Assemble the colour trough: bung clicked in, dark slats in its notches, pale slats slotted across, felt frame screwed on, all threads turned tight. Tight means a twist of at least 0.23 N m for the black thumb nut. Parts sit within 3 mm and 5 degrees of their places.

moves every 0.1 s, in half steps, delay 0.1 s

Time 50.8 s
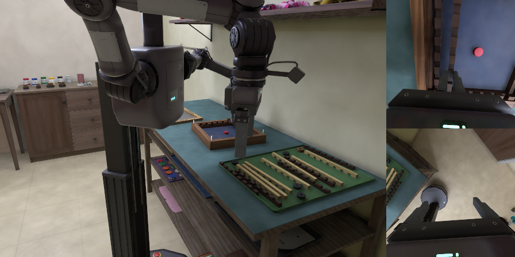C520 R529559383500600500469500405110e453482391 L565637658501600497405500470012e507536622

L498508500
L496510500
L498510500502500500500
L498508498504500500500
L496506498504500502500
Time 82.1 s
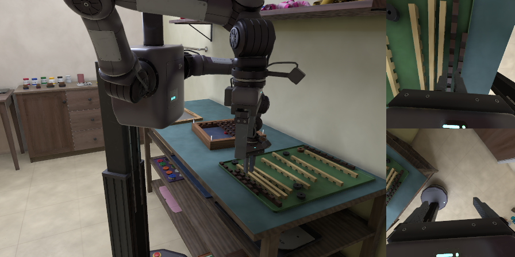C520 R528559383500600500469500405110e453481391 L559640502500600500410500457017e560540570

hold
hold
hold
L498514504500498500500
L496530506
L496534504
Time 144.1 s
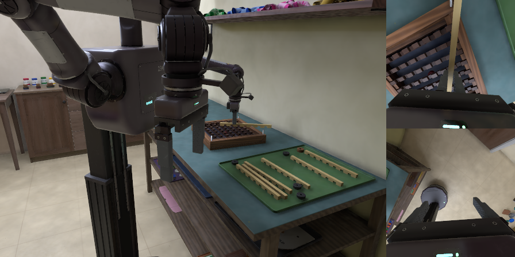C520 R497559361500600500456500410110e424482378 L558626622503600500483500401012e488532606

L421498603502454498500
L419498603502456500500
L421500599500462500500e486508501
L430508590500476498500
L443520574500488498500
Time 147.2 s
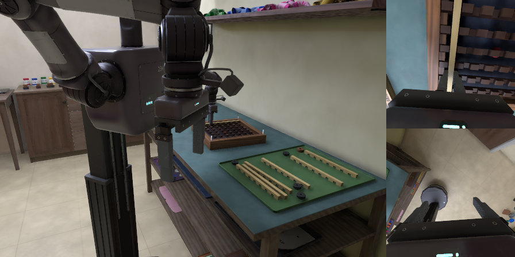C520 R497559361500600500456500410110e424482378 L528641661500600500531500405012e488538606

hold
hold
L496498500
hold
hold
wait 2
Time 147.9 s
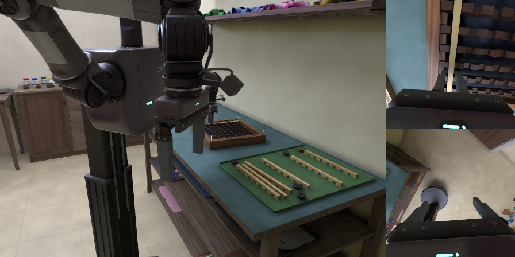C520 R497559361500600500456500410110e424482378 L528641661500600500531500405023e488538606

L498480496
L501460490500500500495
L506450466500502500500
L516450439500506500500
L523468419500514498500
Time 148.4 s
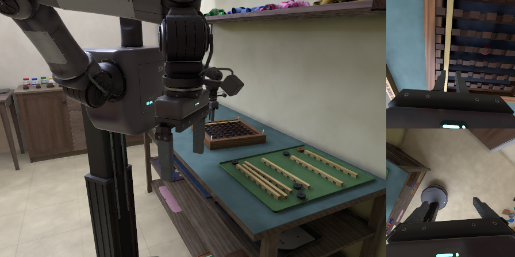C520 R497559361500600500456500410110e424482378 L529634658500600500530500405023e484534606

L528488406498522498500
L531498400498528500500
L533500402500532502500e492504499
L531500402500534500500
L531498400498534500500
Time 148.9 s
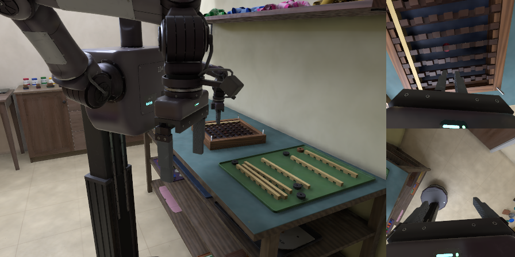C520 R497559361500600500456500410110e424482378 L539630630500600501505501400018e475531606

L529498402498534500500
L529498402500534500500
L531498400500534500500
L531498400498534500500
L531498402498534500500
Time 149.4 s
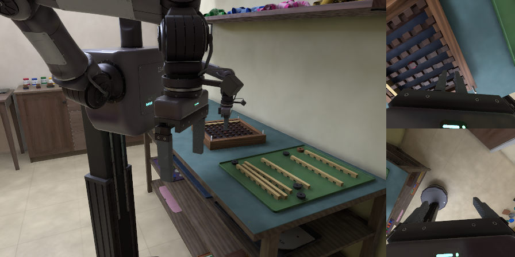C520 R497559361500600500456500410110e424482378 L547630602500600500472500404018e479531606

L531498402500534500500
L531500400500534500500
L529498402500532500500
L529498402500534500500
L531498402500534498500
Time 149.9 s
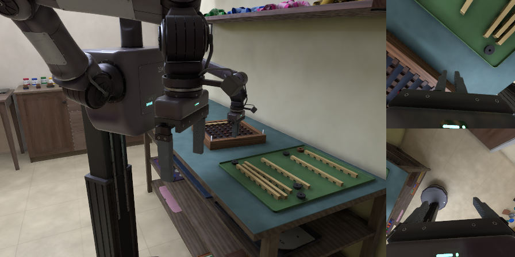C520 R497559361500600500456500410110e424482378 L556630575500600501443500418018e493533605

L531498402498534500500
L529498402498534500500
L531498402500532500500
L531498402500532500500e585514456
L531498400500528500500e586510448
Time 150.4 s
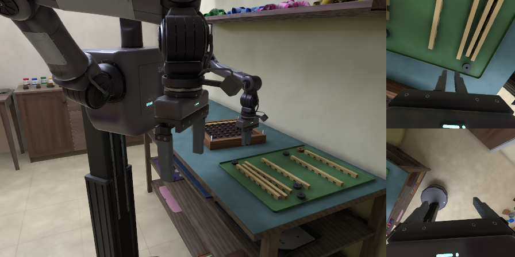C520 R497559361500600500456500410110e423482378 L564630551500600500422500438018e514537598

L528502404500522498500e578508443
L526520418500512498500e566512444
L520538433500506500500e558516444
L511544463
L503538486
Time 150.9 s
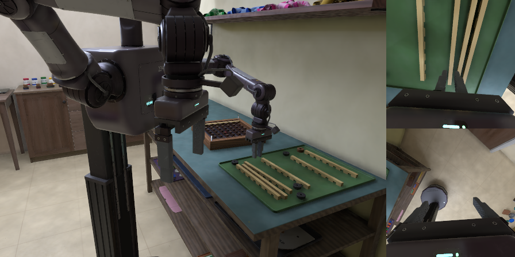C520 R497559360500600500456500410110e423482378 L573636525500600501412500453018e533541583

L498520500
L496504502
hold
hold
L498514500
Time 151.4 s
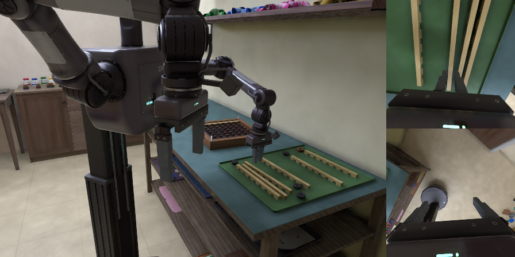C520 R497559361500600500456500410110e423482378 L573640524500600500412500453018e535542581

L498530502
L498534504
L498528502
L498522500
L496516502
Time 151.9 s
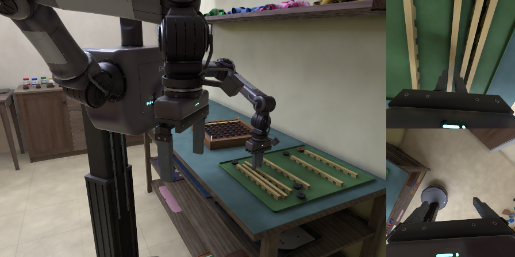C520 R497559361500600500456500410110e423482378 L573647525500600500412500453018e536544579

hold
L498500500
L498500500498500500482
hold
hold
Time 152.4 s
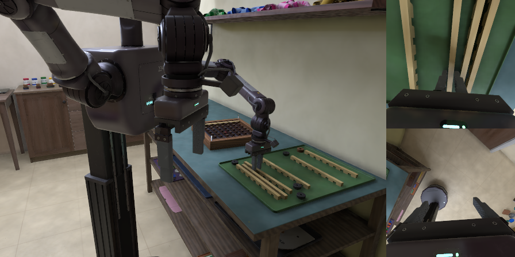C520 R497559360500600500456500410110e423482378 L573649525500600500412500453018e536545579

hold
hold
hold
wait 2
L498478500
L498454500
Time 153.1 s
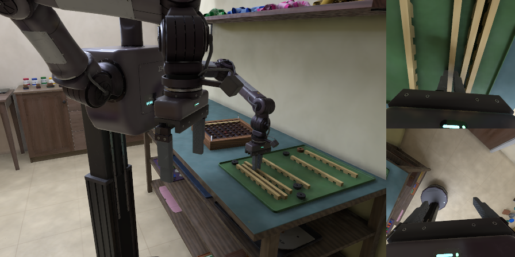C520 R497559360500600500456500410110e423482378 L573649525500600500412500453012e536545579

L498428502
L495412508
L488416531500496500500
L476436561500492500500
L470464584500484500500
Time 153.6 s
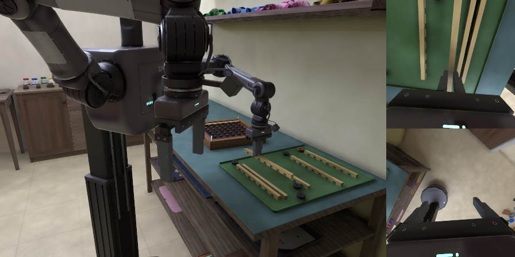C520 R497559360500600500456500410110e423482378 L572632526500600499412500452012e531540585

L465488598500474500500
L465500600500468500500
L465500598500466500500
L466498594500466500500e425490535
L466500596500464500500e424496531
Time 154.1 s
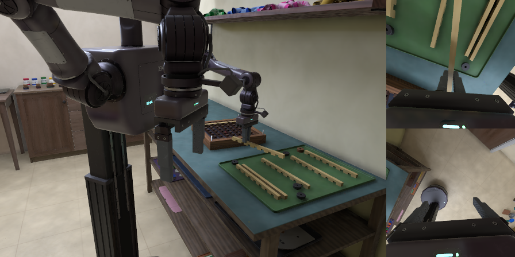C520 R497559361500600500456500410110e423482378 L563626553501600499427500432012e510536600

L466500596500464498500e422496525
L466498596500464498500e427486517
L466498596500464500500e437476512
L468498596500464500500
L468498596500464498500
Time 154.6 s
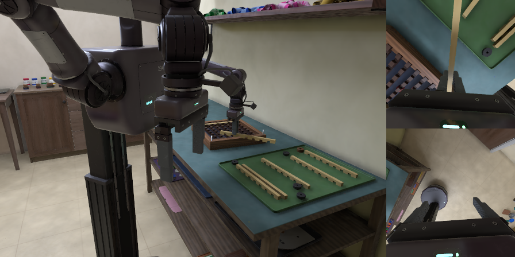C520 R497559361500600500456500410110e423482378 L554626580501600499455500411012e489532606

L466500596500464498500
L466498596500464498500
L466498596500466498500
L466498596500466498500e470500498
L466498596500464500500e480506499
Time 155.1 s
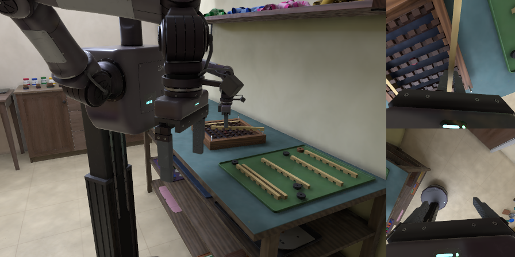C520 R497559361500600500456500410110e424482378 L547626605503600499485500401012e475529606

L466498594500464500500
L466498596502464498500
L465498598502468498500
L466500596502472498500
L468510590502482500500
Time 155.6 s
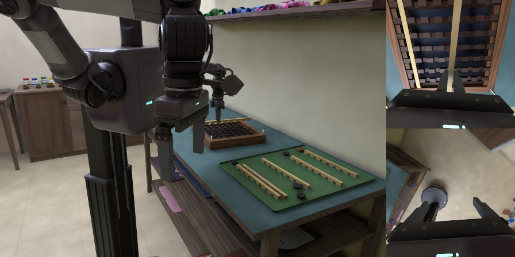C520 R497559361500600500456500410110e424482378 L537626635504600501521500402012e472529606

L471520578500490500500
L483528549
L493532522
L496520506
hold
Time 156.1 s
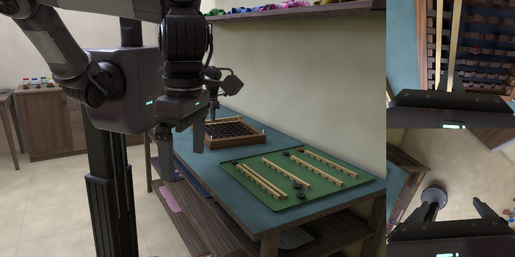C520 R497559361500600500456500410110e424482378 L531633652504600501531500405012e478532606

hold
hold
hold
L498502498
L500508498
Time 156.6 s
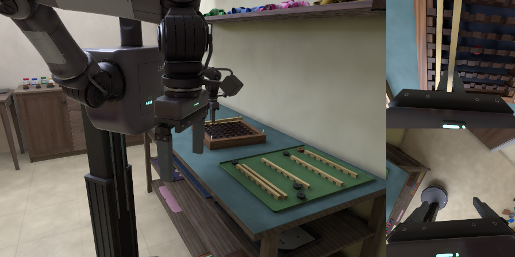C520 R497559361500600500456500410110e424482378 L531634652504600501530500405012e478532606

L500510498
L498508500
L498508500
L496508498
L496508498
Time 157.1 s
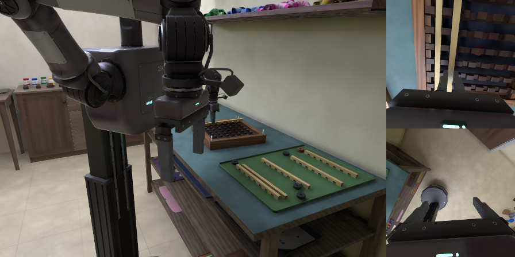C520 R497559361500600500456500410110e424482378 L531636652504600501531500405012e479533607

L496510498
L496510498500500500500
L498508500500500502500
L498504500500500504500
L498502500498500506500
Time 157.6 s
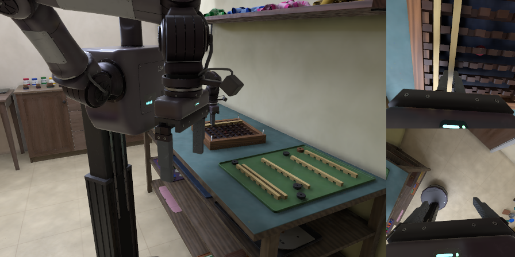C520 R497559361500600500456500410110e424482378 L531640652503600501530500405012e481534607

hold
L498500500
hold
hold
hold
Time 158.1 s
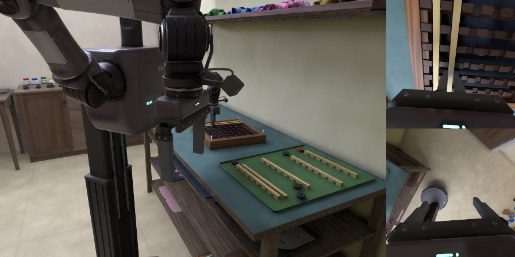C520 R497559361500600500456500410110e424482378 L531641652500600500530500405012e484535606

hold
L498500498500500500511
hold
L498498500
hold
hold
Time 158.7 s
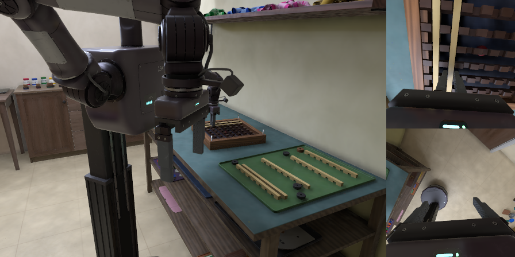C520 R497559361500600500456500410110e424482378 L531641652500600500530500405022e484535606

hold
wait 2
L498476496
L503456490500500500495
L514450465500504500500
L530454438500508500500e476490500
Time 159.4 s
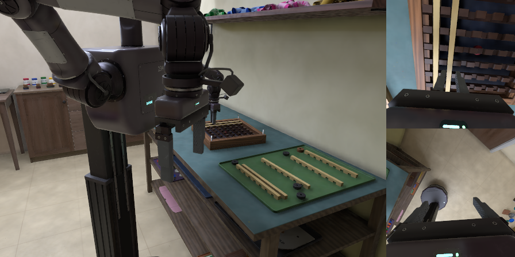C520 R497559361500600500456500410110e424482378 L532635651500600500530500405023e482533606

L542470419500518500500
L548490409500526500500
L548498409500532500500
L548500409500536500500
L546498409500538500500
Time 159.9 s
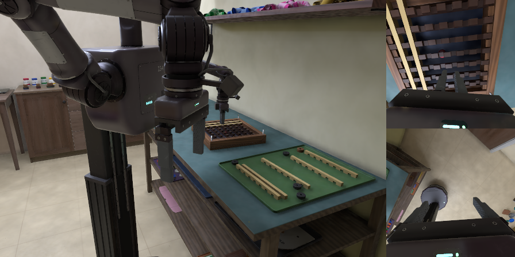C520 R497559361500600500456500410110e424482378 L545630627500600501508501400018e480531606

L546498409498536500500
L546498409498536500500e536512498
L546498409500536500500
L548498409500536500500
L546498409500538500500
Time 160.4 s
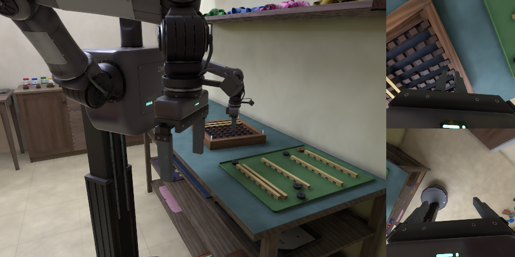C520 R497559361500600500456500410110e424482378 L558630602500600500473500404018e489532606

L546498409500538500500
L546498409498536500500
L548498409498536498500
L546498411500536498500
L546498411500536500500
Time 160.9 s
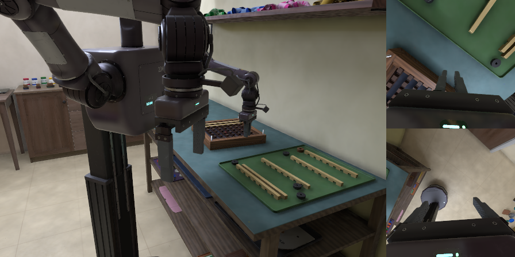C520 R497559361500600500456500410110e423482378 L572630577500600500440500420018e505535602

L548498409500536500500
L548498409500536500500
L548498409500536500500e573506451
L546496407500532498500e572504443
L548498409500526498500
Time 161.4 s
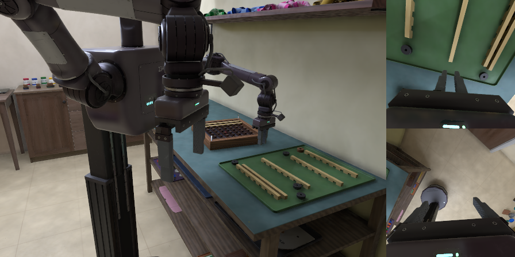C520 R497559361500600500456500410110e423482378 L586630552500600500417500445018e525539591

L540520418500518500500
L535538432500508500500
L521544459
L507536484
L498520500
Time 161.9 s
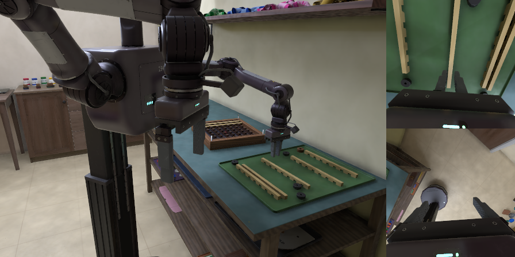C520 R497560360500600500456500410110e423482378 L596638534499600500411500454018e539543575

hold
hold
L496498500500502500500
hold
hold
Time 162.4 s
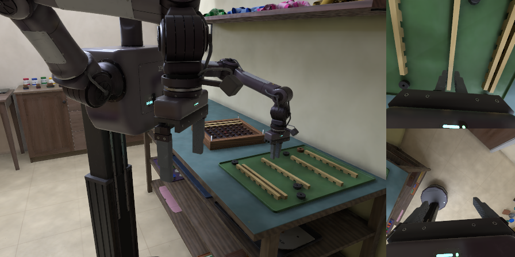C520 R497559361500600500456500410110e423482378 L595640534500600500411500455018e540544575

L498514502
L496530502
L496534502
L498528500
L498522500
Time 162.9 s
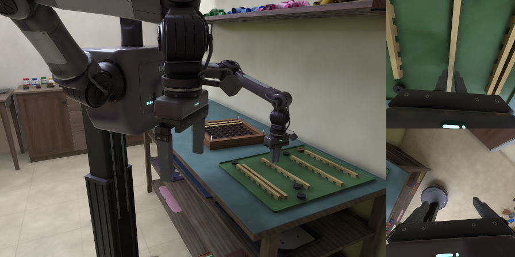C520 R497559361500600500456500410110e423482378 L595646534499600500411500455018e540546573

L498516500
L498508500
hold
hold
L498498500500500498482
hold
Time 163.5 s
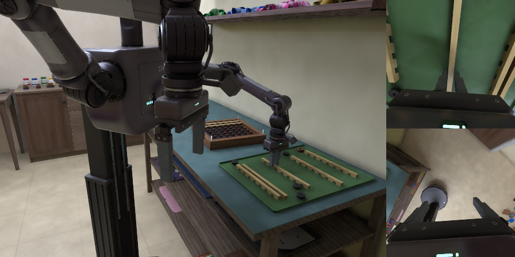C520 R497559361500600500456500410110e423482378 L595649534500600500411500455018e541548572

hold
hold
hold
hold
hold
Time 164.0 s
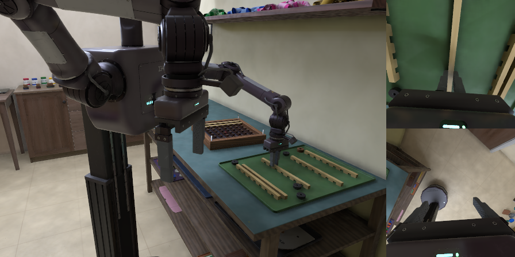C520 R497559361500600500456500410110e423482378 L595649534500600500411500455012e541548573

hold
L496476500
L496452502
L498424502
L491406509500498500500
L473416542500492500500
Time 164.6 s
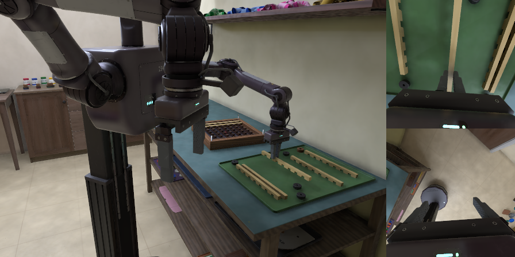C520 R497559361500600500456500410110e423482378 L595637535501600500411501455012e539544575

L453442579500484502500
L439470602498470502500
L434490612498458500500
L432500614498454500500
L435500610498452498500
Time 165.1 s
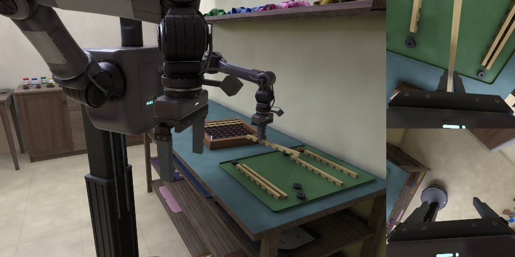C520 R497559361500600500456500410110e423482378 L581626559501600500426500433012e522538593

L437498610500450498500e413486542
L435498610500450500500e414490534
L435498610500450500500e416492528
L432498612500450500500e421482519
L434500612500452498500e429472511
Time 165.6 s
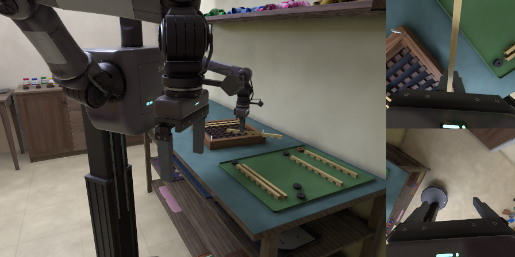C520 R497559361500600500456500410110e423482378 L566626587502600499461500408012e496534604

L434498612500452498500e435476506
L435496610500450498500e438490504
L434496612500450498500
L434498612500454498500
L435502610502458498500
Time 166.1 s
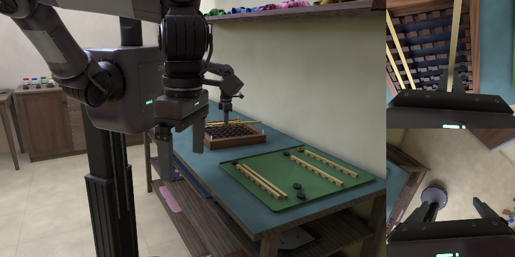C520 R497559361500600500456500410110e424482378 L546626622503600500512500401012e478529606

L441510598502472500500
L451520581500486500500
L471530548
L487532519
L496518504502500500500
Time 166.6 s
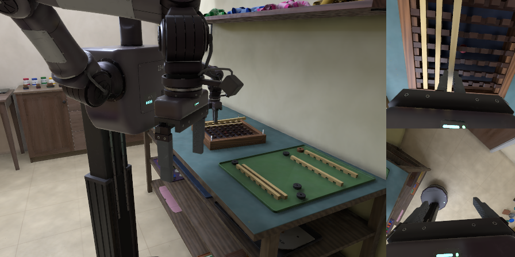C520 R497559361500600500456500410110e424482378 L534631643504600500530499405012e475529606

L498504500
hold
hold
hold
L498502498
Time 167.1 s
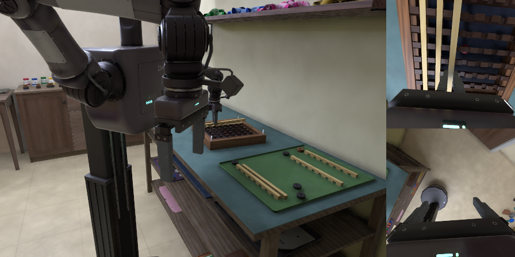C520 R497559361500600500456500410110e424482378 L534634643503600501530500405012e476530606

L498508498
L498510498
L498508498
L498508500
L498510500
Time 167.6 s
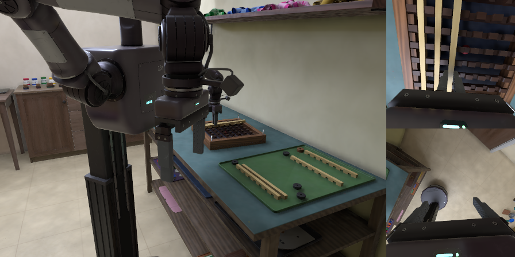C520 R497559361500600500456500410110e424482378 L534636643504600501530500405012e476531606

L496510498
L496508498
L496508498
L498508500500500502500
L498504500498500504500
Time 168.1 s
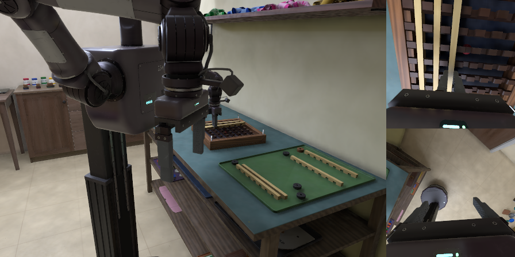C520 R497559361500600500456500410110e424482378 L534639643503600501530500405012e477532606

L498502500498500504500
L498500498500500504500
L498500500
L496500500
hold
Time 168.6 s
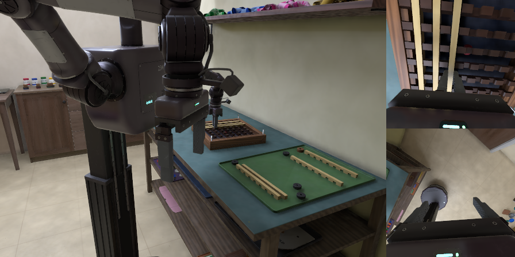C520 R497559361500600500456500410110e424482378 L534641643500600500530500405012e481532606

hold
hold
L498498500500500500511
hold
L498498498
hold
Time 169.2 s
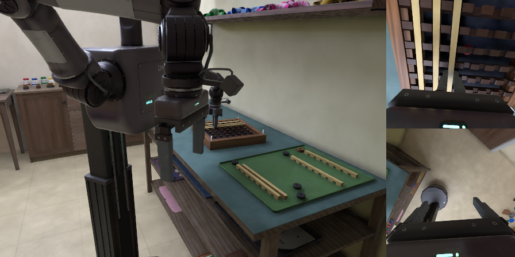C520 R497559361500600500456500410110e424482378 L534641643500600500530500405019e481532606

hold
hold
L498476498e486500501
L501456488500502500493e478492501
L509450458500510500500
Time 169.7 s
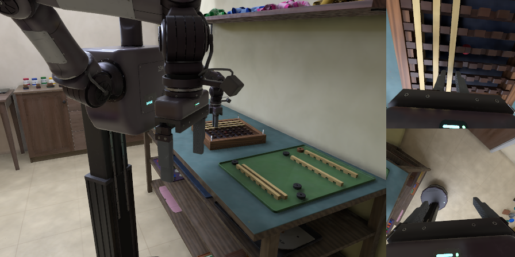C520 R497559361500600500456500410110e424482378 L534637643500600500530500405023e480532607

L519454427500522500500
L524470409500542500500
L526490406498562500500
L526500414498570500500
L523500423500572500500
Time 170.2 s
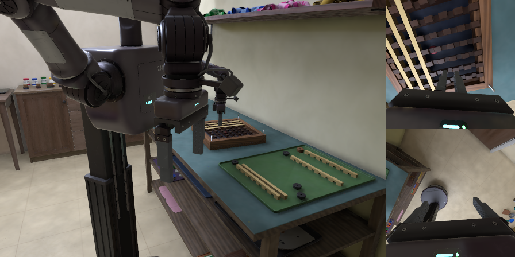C520 R497559360500600500456500410110e424482378 L540630621500600500492500400016e476528606

L521498427500572500500e518494499
L519498429500572500500e520498499
L519498429500572500500e524498500
L519498429498572500500e526500500
L519498429498570500500e528506500
